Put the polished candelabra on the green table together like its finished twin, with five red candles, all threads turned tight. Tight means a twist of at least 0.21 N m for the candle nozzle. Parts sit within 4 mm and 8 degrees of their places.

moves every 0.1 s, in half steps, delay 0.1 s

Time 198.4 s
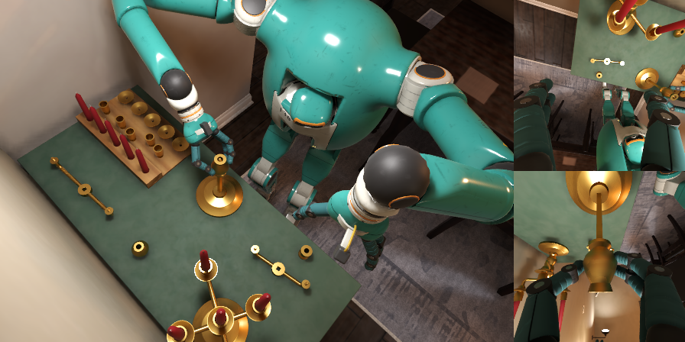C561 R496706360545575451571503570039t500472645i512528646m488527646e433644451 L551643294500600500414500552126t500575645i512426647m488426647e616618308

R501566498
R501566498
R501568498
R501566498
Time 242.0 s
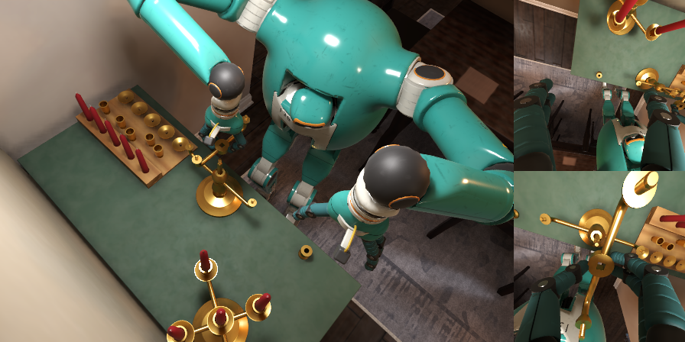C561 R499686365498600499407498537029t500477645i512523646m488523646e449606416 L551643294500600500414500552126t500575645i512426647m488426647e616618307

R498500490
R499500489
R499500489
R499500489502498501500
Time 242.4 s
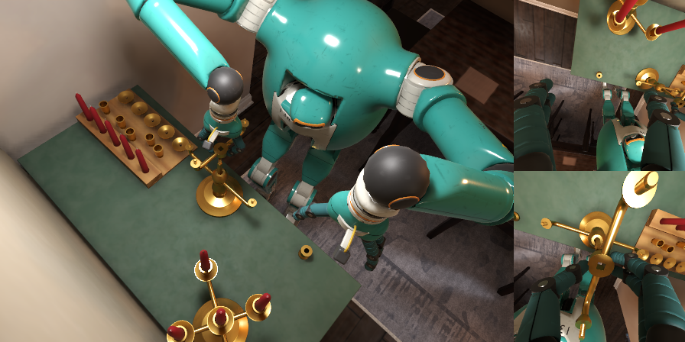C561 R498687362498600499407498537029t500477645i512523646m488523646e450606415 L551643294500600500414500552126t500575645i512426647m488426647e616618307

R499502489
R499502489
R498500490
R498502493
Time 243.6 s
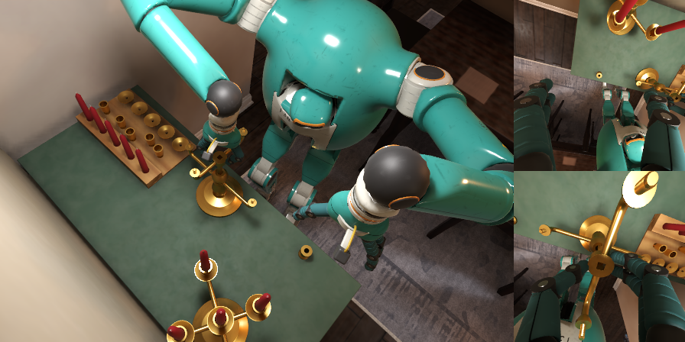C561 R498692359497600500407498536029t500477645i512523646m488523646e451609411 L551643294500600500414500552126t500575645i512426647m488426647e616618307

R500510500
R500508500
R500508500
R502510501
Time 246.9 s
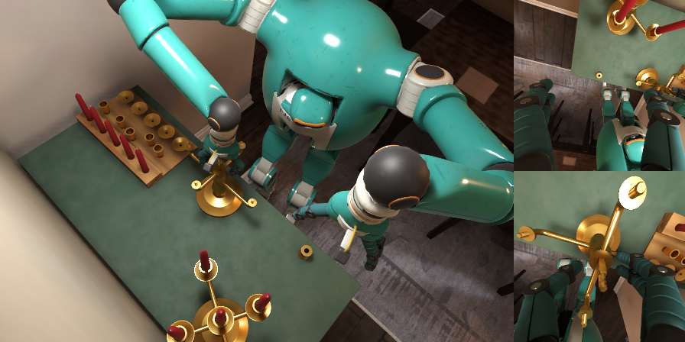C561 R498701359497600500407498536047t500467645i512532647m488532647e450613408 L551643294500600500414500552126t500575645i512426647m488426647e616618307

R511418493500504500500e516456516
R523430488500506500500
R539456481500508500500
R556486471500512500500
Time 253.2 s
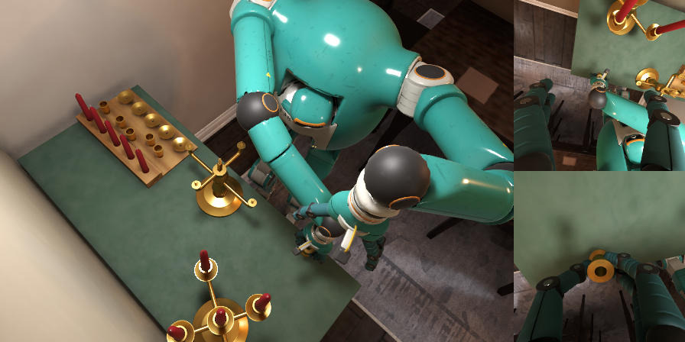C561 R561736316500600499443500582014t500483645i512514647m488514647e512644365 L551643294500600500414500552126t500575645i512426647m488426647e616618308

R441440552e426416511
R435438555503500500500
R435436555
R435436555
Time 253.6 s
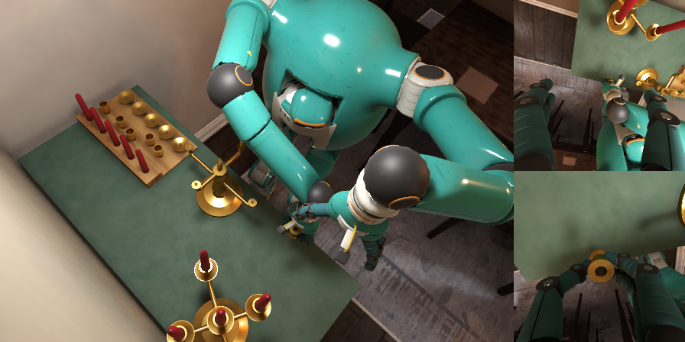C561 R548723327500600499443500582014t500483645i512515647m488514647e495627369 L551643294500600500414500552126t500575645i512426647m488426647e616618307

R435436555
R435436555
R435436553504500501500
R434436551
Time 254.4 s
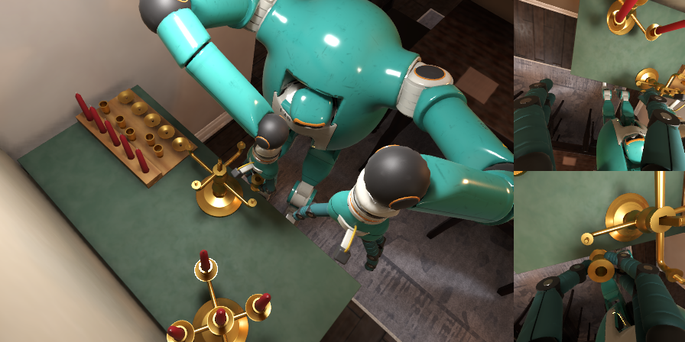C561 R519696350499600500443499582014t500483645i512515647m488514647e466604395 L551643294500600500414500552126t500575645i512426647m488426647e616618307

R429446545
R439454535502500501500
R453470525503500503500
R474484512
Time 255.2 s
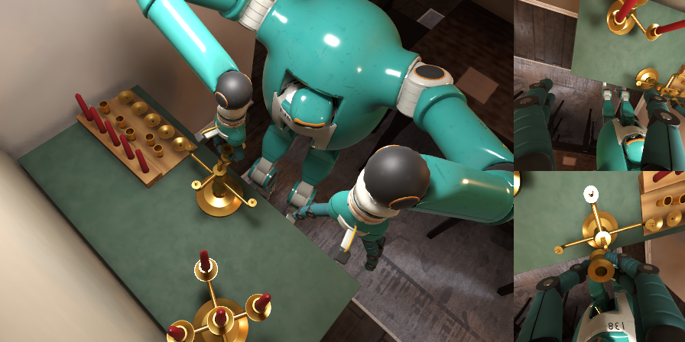C561 R503684359498600502443497582014t500483645i512515647m488514647e456600411 L551643294500600500414500552126t500575645i512426647m488426647e616618307

R482502500503500503500
R477502499503500503500
R480504499503500503500
R489512501
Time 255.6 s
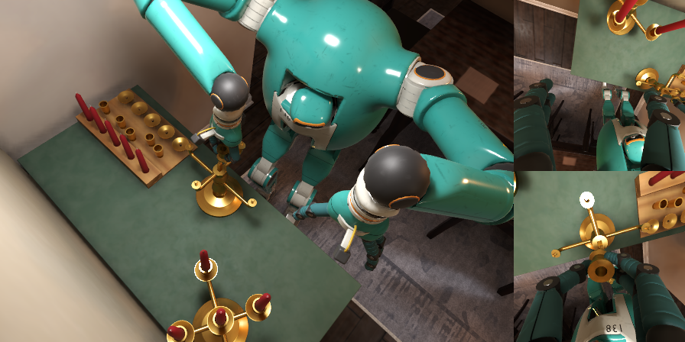C561 R499684359496600504443495582014t500483645i512515647m488514647e455601411 L551643294500600500414500552126t500575645i512426647m488426647e616618307

R497522500
R502526501
R500526500
R500526500
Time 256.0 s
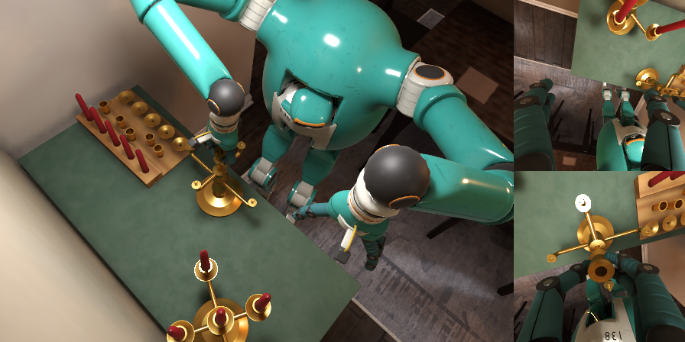C561 R498689359496600504443494582014t500483645i512515647m488514647e454604410 L551643294500600500414500552126t500575645i512426647m488426647e616618307

R502526501
R500528500e503504490
R500528500t500511496i500489495m500490496e503504490
R500528500
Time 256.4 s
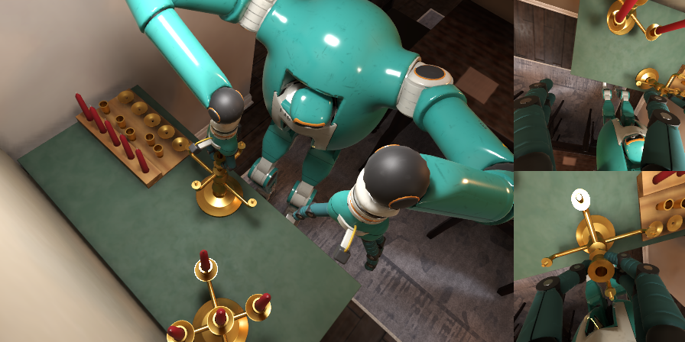C561 R498696359496600504443494582014t500483645i512515647m488514647e455606407 L551643294500600500414500552126t500575645i512426647m488426647e616618307

R500528500
R502522501
R502516501
R502508501
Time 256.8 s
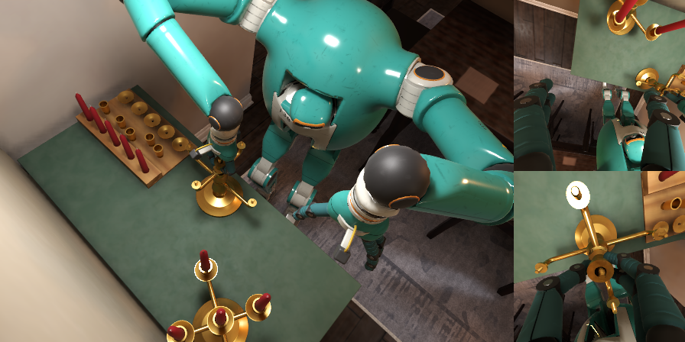C561 R498701359496600504443494582014t500483645i512514646m488513646e455608405 L551643294500600500414500552126t500575645i512426647m488426647e616618307

hold
hold
R500500500t500506498i500495498m500495498
Rt500501500i500499500m500500501
Rt500498500i500501500m500501500
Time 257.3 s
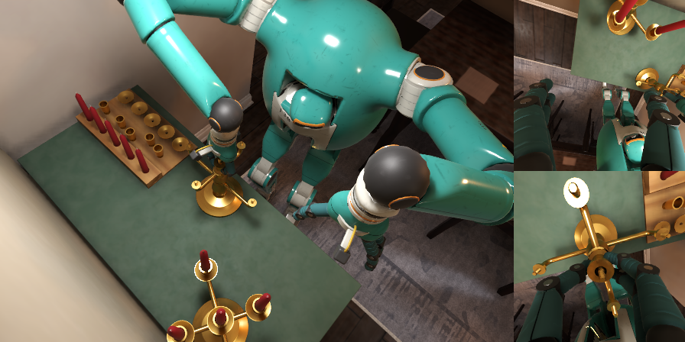C561 R498702359496600504443494582014t500483645i512515646m488514647e454608405 L551643294500600500414500552126t500575645i512426647m488426647e616618307

Rt500497500i500502500m500502500
Rt500496499i500503499m500503499
Rt500492500i500509500m500510500
Rt500485501i500517500m500518500
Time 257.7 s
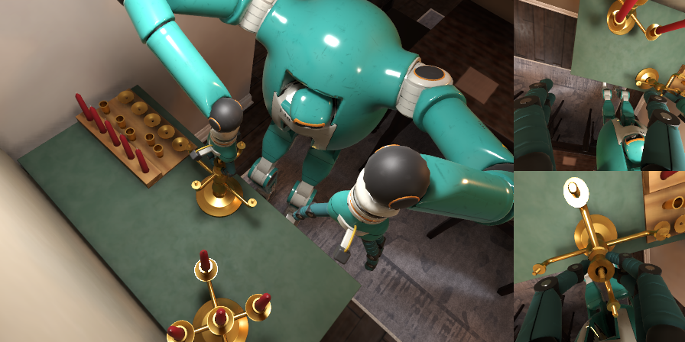C561 R498702359496600504443494582021t500479645i512518646m488517647e454608405 L551643294500600500414500552126t500575645i512426647m488426647e616618307

Rt500479501i500522500m500523500
Rt500485500
hold
hold
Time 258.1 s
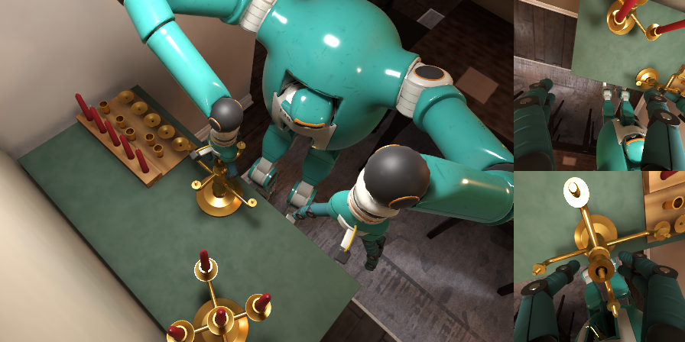C561 R498702359496600504443494582063t500459646i512539647m488539647e455608405 L551643294500600500414500552126t500575645i512426647m488426647e616618307

Rm500501500
R501488498
R501466498
R496448502500506500500
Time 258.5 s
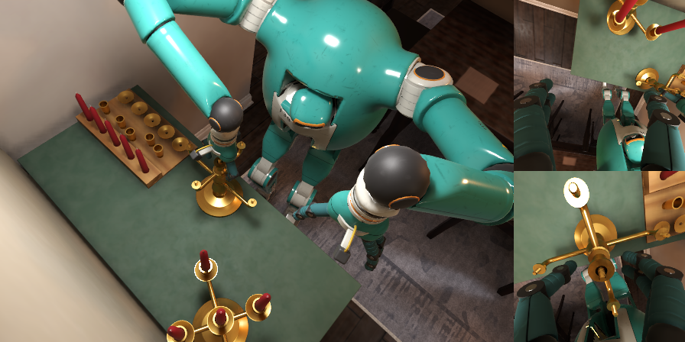C561 R498701359496600504443494582066t500458645i512541646m488541647e455608405 L551643294500600500414500552126t500575645i512426647m488426647e616618307

R486444507500516500500
R466454516498524499500
R441476526498526499500
R426502535500524500500e466508565
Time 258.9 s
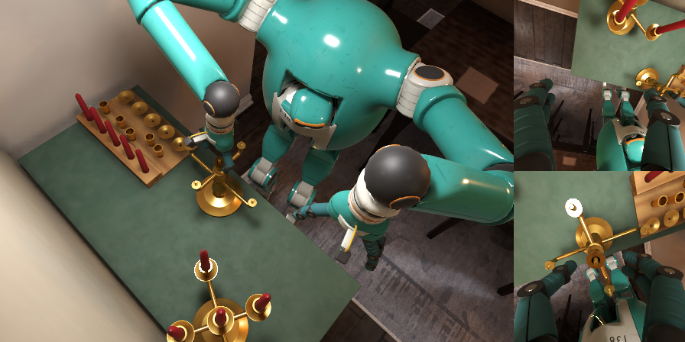C561 R493689362497600503454496589066t500458645i512541646m488541647e451604417 L551643294500600500414500552126t500575645i512426647m488426647e616618307

R420526540501522498500e466516565
R422544544498520499500e466526565
R430556549498516499500e470534558
R439562554500514500500e472532558
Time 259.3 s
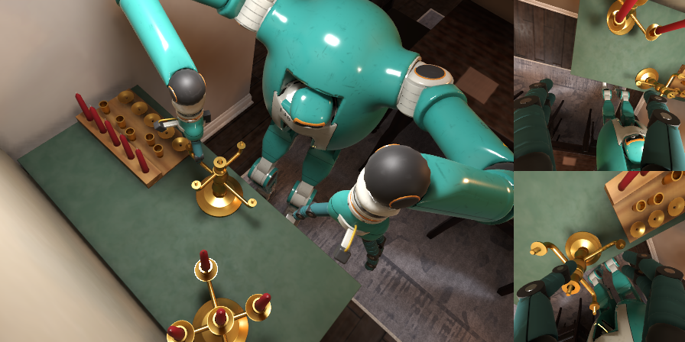C561 R476696371499600503469496595066t500458645i512541646m488541647e443609431 L551643294500600500414500552126t500575645i512426647m488426647e616618307

R448564559500514500500
R460566566499516502500
R471566572499518502500
R481566573498520499500
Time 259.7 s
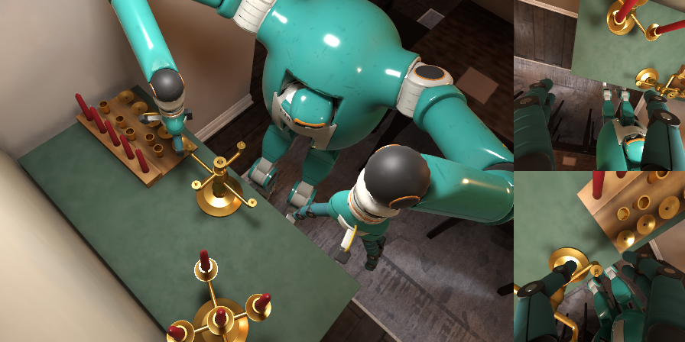C561 R465710384499600503480497598066t500458645i512541646m488541647e439617444 L551643294500600500414500552126t500575645i512426647m488426647e616618307

R489570572498524499500e487542557
R496576564500526500500
R499580551500526500500
R500572534500522500500e492540504
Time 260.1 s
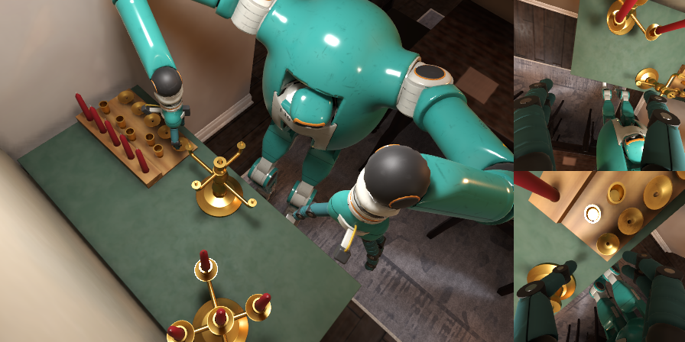C561 R463726399500600502498498600066t500458645i512541646m488541647e436625452 L551643294500600500414500552126t500575645i512426647m488426647e616618307

R500556516500516500500
R499534504500510500500
hold
R500502500
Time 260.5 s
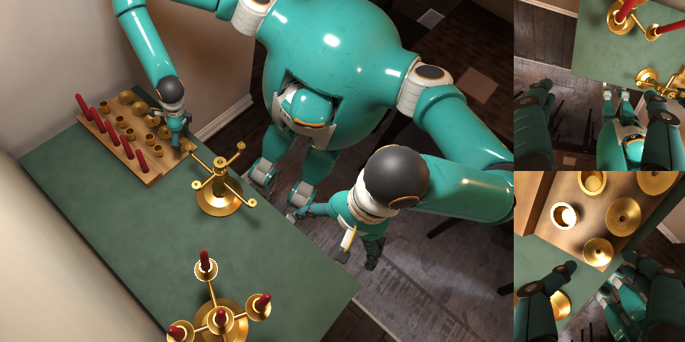C561 R462737402501600502509498600066t500458645i512541646m488541647e435630451 L551643294500600500414500552126t500575645i512426647m488426647e616618307

hold
hold
R496516499
R494532498500500503500
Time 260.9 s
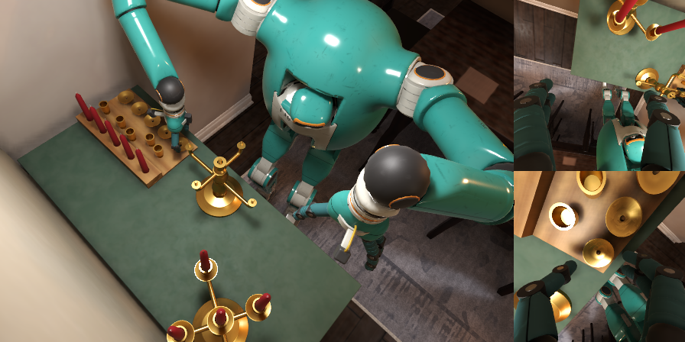C561 R462738402501600502509498600066t500458645i512541646m488541647e435631450 L551643294500600500414500552126t500575645i512426647m488426647e616618307

R494540498
R498536499
R500522500
hold
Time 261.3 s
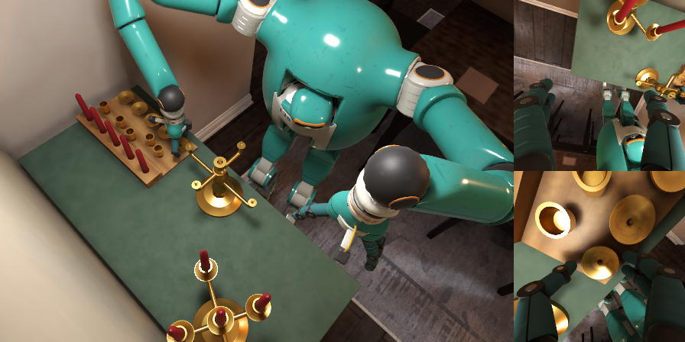C561 R462745402499600502509498600066t500458645i512541646m488541647e434635446 L551643294500600500414500552126t500575645i512426647m488426647e616618307

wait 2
Rt500505500i500495500m500495500
hold
Rt500505500i500495500m500495500
Rt500505500i500495500m500495500
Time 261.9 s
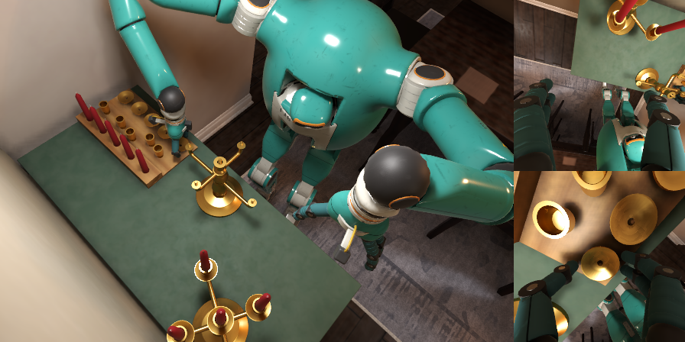C561 R462745401499600502509498600059t500461645i512538646m488538647e434635446 L551643294500600500414500552126t500575645i512426647m488426647e616618307

Rt500505500i500495500m500495500
Rt500505500i500495500m500495500
Rt500501500i500500501m500495500
Rt500502500i500499500m500498500
Rt500504499i500497499m500498499
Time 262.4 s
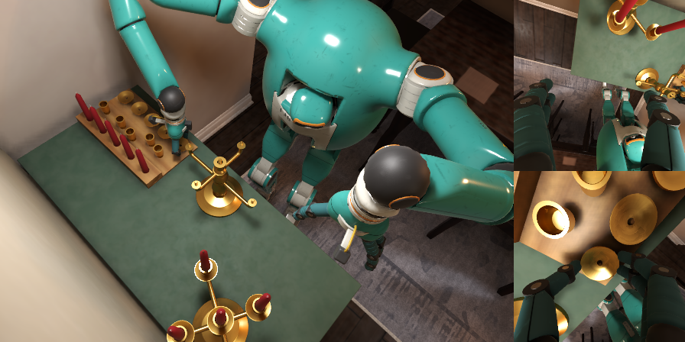C561 R462745402499600502509498600051t500466646i512534647m488533647e434635446 L551643294500600500414500552126t500575645i512426647m488426647e616618307

hold
Rt500505499m500497499
Ri500497500
hold
hold
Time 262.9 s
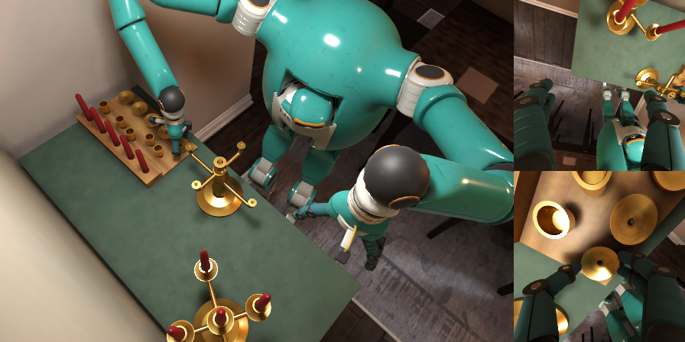C561 R462745401499600502509498600050t500466645i512534646m488533646e434635446 L551643294500600500414500552126t500575645i512426647m488426647e616618307

R500488500
R500474500
R500470500
R500474500
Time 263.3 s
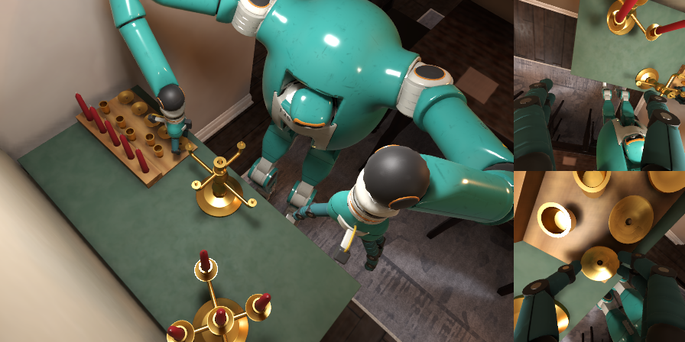C561 R462742402499600502509498600050t500466645i512533647m488533646e434632449 L551643294500600500414500552126t500575645i512426647m488426647e616618307

R501484498
hold
hold
hold
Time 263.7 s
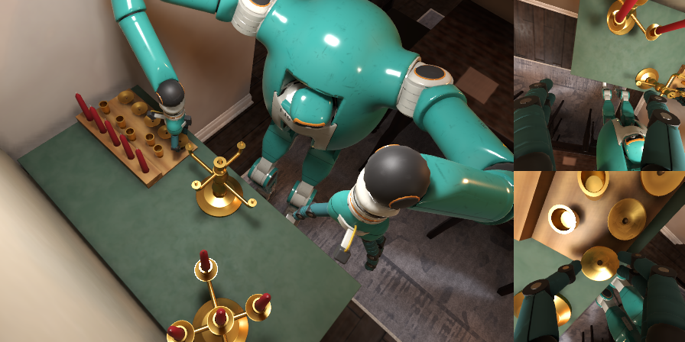C561 R462739401499600502509498600050t500466645i512533647m488533646e435632450 L551643294500600500414500552126t500575645i512426647m488426647e616618307

R498480499500492500500
R500456497500482500500e507474516
R499432492500474500500
R502418486500466500500
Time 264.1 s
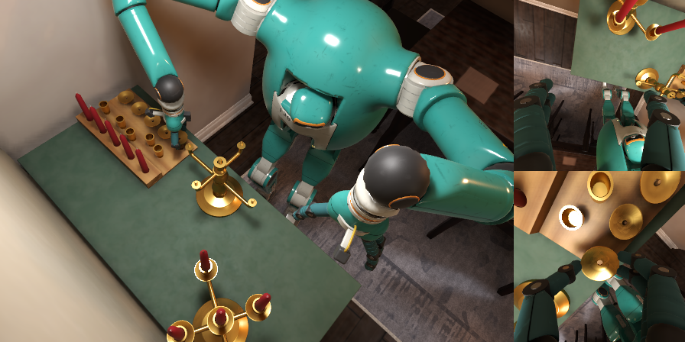C561 R461733401499600502500498600050t500466645i512533647m488533646e435629452 L551643294500600500414500552126t500575645i512426647m488426647e616618307

R507418482500464500500
R510420479501462498500
R514428478501462498500
R519436474500464500500
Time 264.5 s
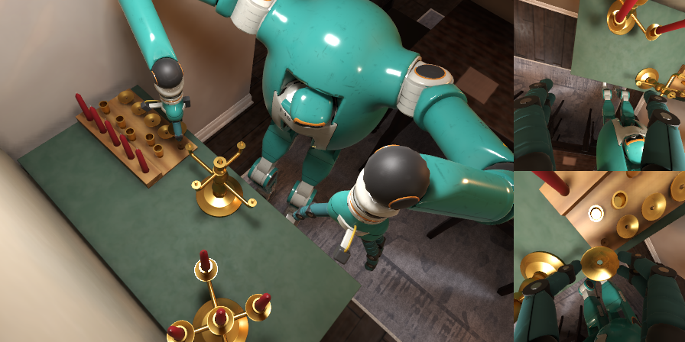C561 R464713396499600502469498595050t500466645i512533647m488533646e438622457 L551643294500600500414500552126t500575645i512426647m488426647e616618308

R523444472500464500500
R527450473500462500500e507474472
R530456473500462500500
R533462473500464500500
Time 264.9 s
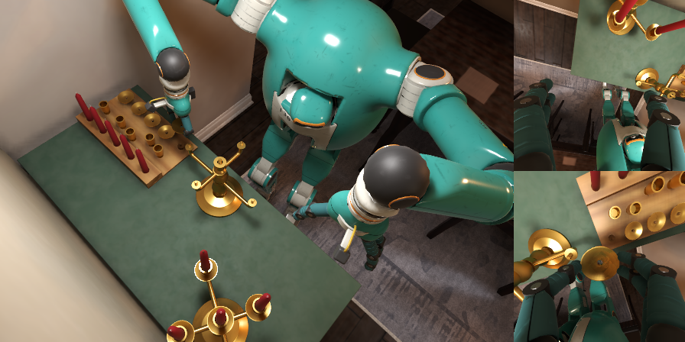C561 R470701391498600501443498582050t500466645i512533647m488533646e439617452 L551644294500600500414500552126t500575645i512426647m488426647e616618307

R536468473500464500500
R538472470500464500500
R541476469500464500500
R541480469500462500500
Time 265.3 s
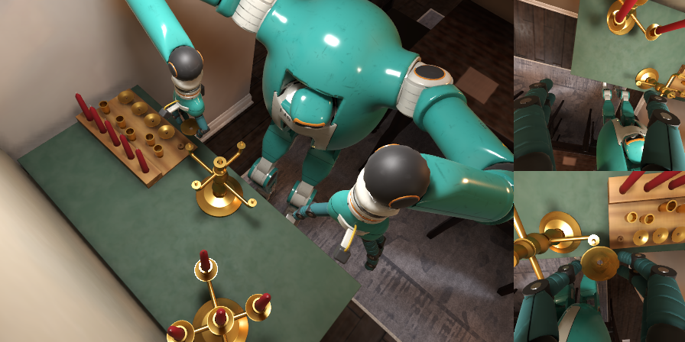C561 R478695384497600501423497564050t500466645i512533647m488533646e440613443 L551643294500600500414500552126t500575645i512426647m488426647e616618307

R541482469500462500500
R543482468500464500500
R542482465500464500500e518478447
R542482462500464497500
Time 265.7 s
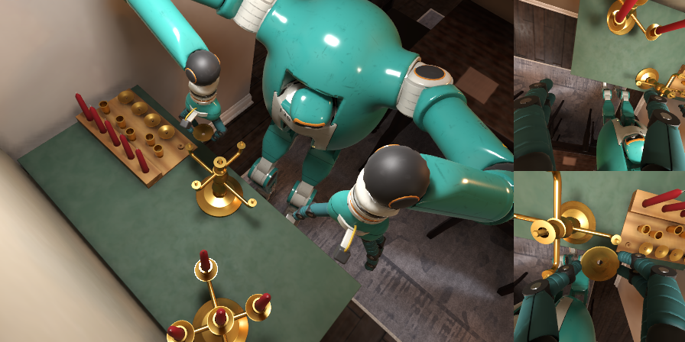C561 R488691377496600500408497539050t500466645i512533647m488533646e443609431 L551643294500600500414500552126t500575645i512426647m488426647e616618307

R541482461498464499500
R535484461500464500500
R525484467500470500500
R515490476498478499500
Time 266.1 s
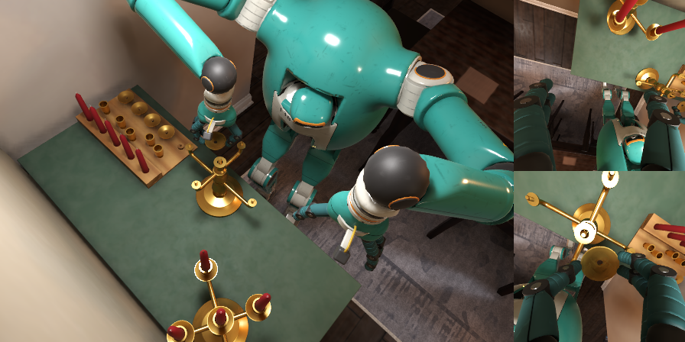C561 R495687369497600499401497514050t500466645i512533647m488533646e447607421 L551643294500600500414500552126t500575645i512426647m488426647e616618308

R507494488
R501498496
R500500500500500500500
hold
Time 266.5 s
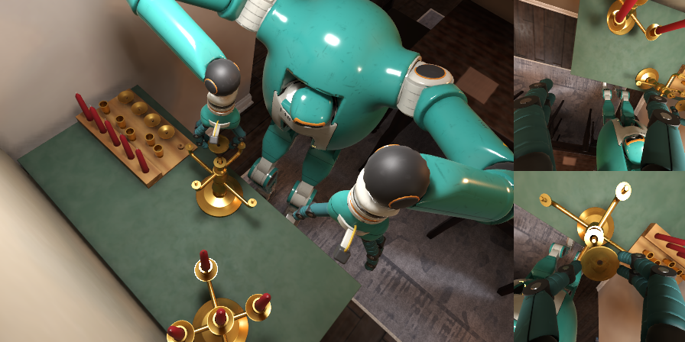C561 R496687367497600498400498510050t500466645i512533647m488533646e448607420 L551643294500600500414500552126t500575645i512426647m488426647e616618308

R500500500
R500502494
R501502490
R502504488
R501504490499500502500
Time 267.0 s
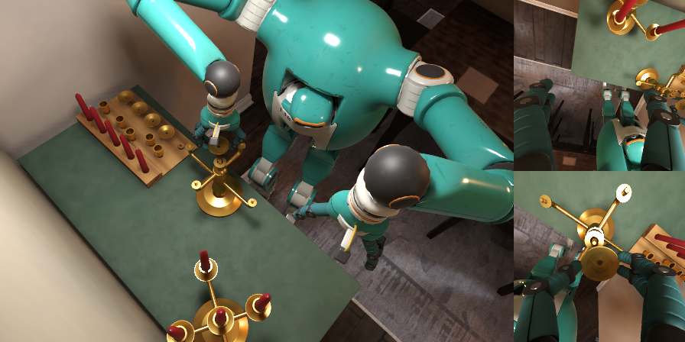C561 R496687366497600498400498510050t500466645i512533647m488533646e448607418 L551643294500600500414500552126t500575645i512426647m488426647e616618308

R501502490
R503502490
R503502490
R502502488
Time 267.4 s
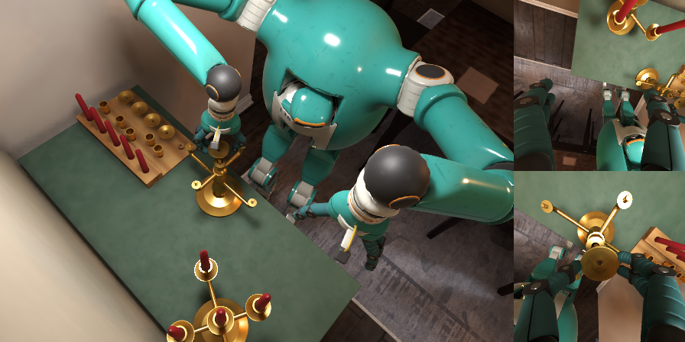C561 R497688364497600498401497510050t500466645i512533647m488533646e449608416 L551643294500600500414500552126t500575645i512426647m488426647e616618308

R501502490
R501504490499500502500
R502504488
R502504488
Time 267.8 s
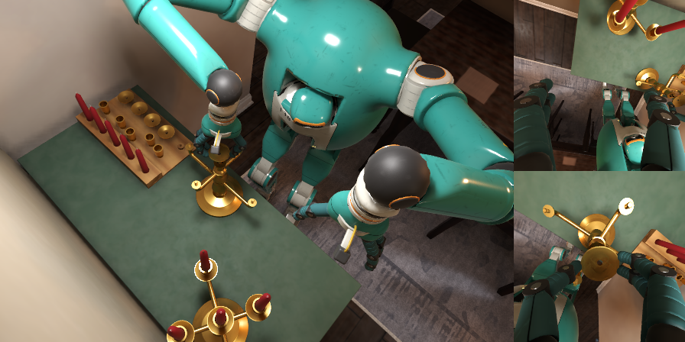C561 R497688362496600498401497510050t500466645i512533647m488533646e449608415 L551643294500600500414500552126t500575645i512426647m488426647e616618308

R501504490e509496489
R500506494
R501508498
R502510501
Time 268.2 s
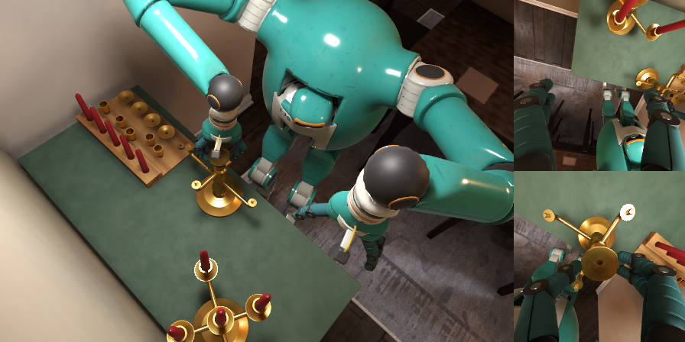C561 R497690360496600497401496510050t500466645i512533647m488533646e450608413 L551643294500600500414500552126t500575645i512426647m488426647e616618307

R500512500
R500512500
R500510500
R500510500
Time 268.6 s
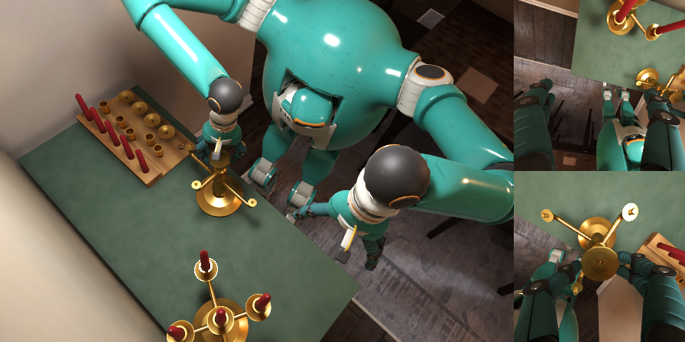C561 R497692360496600497401496510050t500466645i512533647m488533646e450609412 L551643294500600500414500552126t500575645i512426647m488426647e616618307

R500512500
R500512500
R500510500
hold
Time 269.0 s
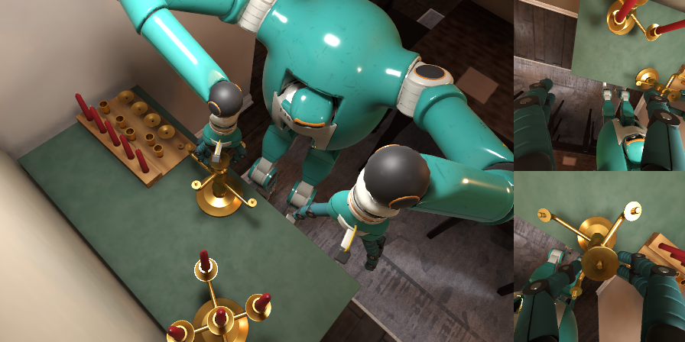C561 R497695360496600497401496510050t500466645i512533647m488533646e450610411 L551643294500600500414500552126t500575645i512426647m488426647e616618307

hold
Rm500497500
Rt500502500i500499500m500499500
Rt500499500i500501500m500501500
Rt500498500i500502500m500502500
Rt500497500i500503500m500503500
Rt500496500i500504500m500504500
Rt500495500i500504500m500504500
Rm500503500
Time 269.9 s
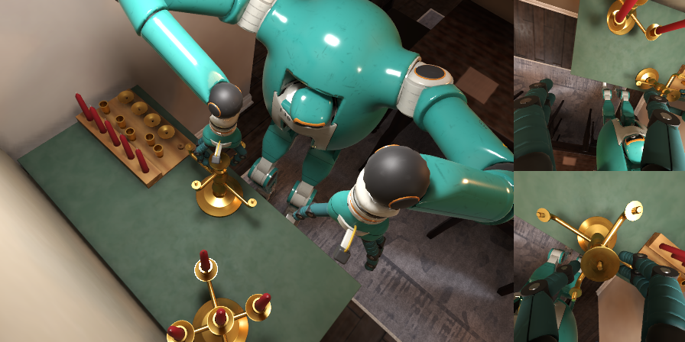C561 R497695360496600497401496510057t500463645i512537647m488536647e450610411 L551643294500600500414500552126t500575645i512426647m488426647e616618307

Rt500498500
R500486500500498500500
R499468502
R487462510500496500500
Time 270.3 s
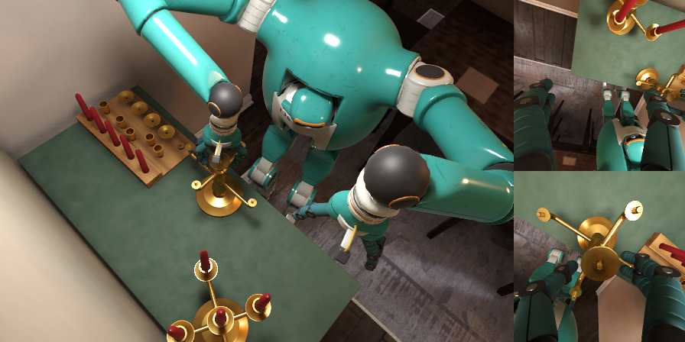C561 R497693360496600497400496509061t500460645i512539647m488538646e450609412 L551643294500600500414500552126t500575645i512426647m488426647e616618307

R468468523501490498500
R451482543501488498500
R440498565501490498500e465508588
R436512574503490497500e469514599
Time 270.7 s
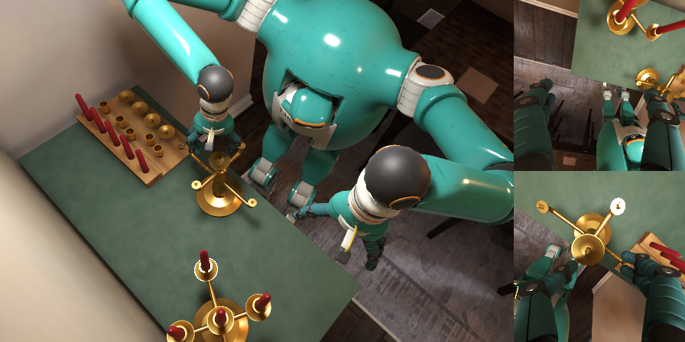C561 R491687365497600497400497503062t500460645i512539647m488538646e446609422 L551643294500600500414500552126t500575645i512426647m488426647e616618307

R433520574503488497500
R429530566503486500500
R426536558503484500500
R424544551501482498500
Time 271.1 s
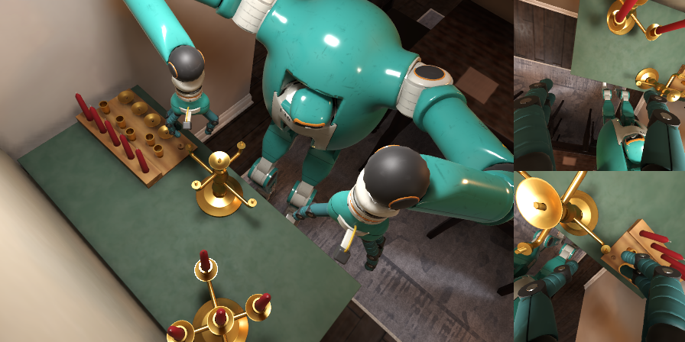C561 R474692382498600498400498493062t500460645i512539647m488538646e439616448 L551643294500600500414500552126t500575645i512426647m488426647e616618307

R423552542501478498500
R426562535503474500500
R431570526502472501500
R441578518500468500500e495520512
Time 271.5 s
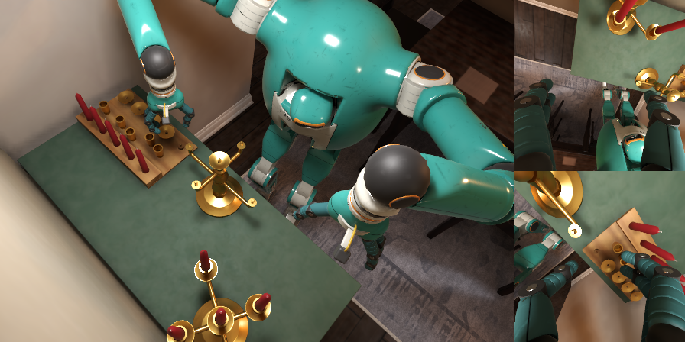C561 R457705391500600500403500475062t500460645i512539647m488538646e438623460 L551643294500600500414500552126t500575645i512426647m488426647e616618307

R452586514500466500500e494516492
R464588509500466500500
R478586505500468500500
R489570504500476500500
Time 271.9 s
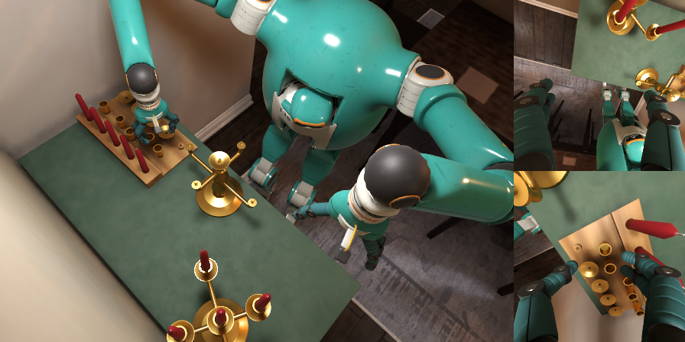C561 R447724393500600500412500452062t500460645i512539647m488538646e436627455 L551643294500600500414500552126t500575645i512426647m488426647e616618307

R494546500499484502500
R498522499499490502500
R500508500
hold
